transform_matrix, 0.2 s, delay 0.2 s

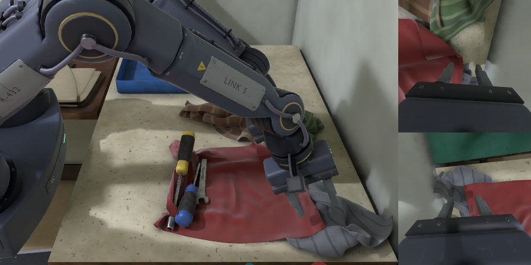R 668 -213 69, 43 -5 -90, -89 11 -43, 52. L 681 -48 59, 52 -6 -85, 85 -11 52, 52. Base. Camera 398 -712 611, 9 80 -59, 99 -11 0
right matrix: -0.122 -0.894 0.431 0.668 -0.993 0.110 -0.052 -0.213 -0.001 -0.434 -0.901 0.069; gripper: 0.052
left matrix: 0.124 0.848 0.516 0.681 0.992 -0.106 -0.064 -0.048 0.000 0.520 -0.854 0.059; gripper: 0.052
base: 0.000 0.000 0.000

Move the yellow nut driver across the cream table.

right matrix: -0.121 -0.910 0.395 0.650 -0.993 0.112 -0.046 -0.215 -0.002 -0.398 -0.917 0.112
left matrix: 0.124 0.883 0.453 0.660 0.992 -0.113 -0.050 -0.047 0.007 0.455 -0.890 0.102
